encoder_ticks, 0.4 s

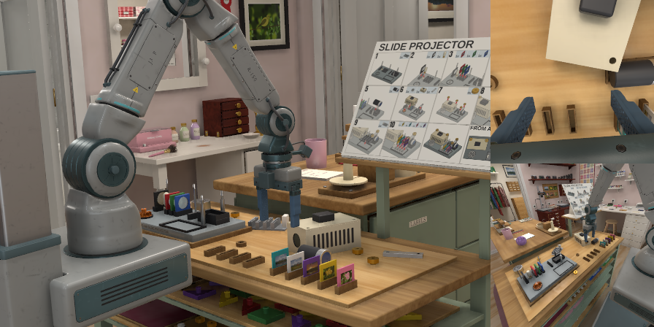R joints 12 26 -6 122 5 32 -15, 460 -119 101, 0 0 -100, -11 -99 0, 89. Torso joints 509. Base. Camera -792 -1128 505, 74 65 -17, 65 -76 -5
2180,2349,1980,3437,2110,2410,1876,89,509,0,0,2048

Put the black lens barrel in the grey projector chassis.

2300,2422,1968,3374,2132,2401,1732,89,509,0,0,2048
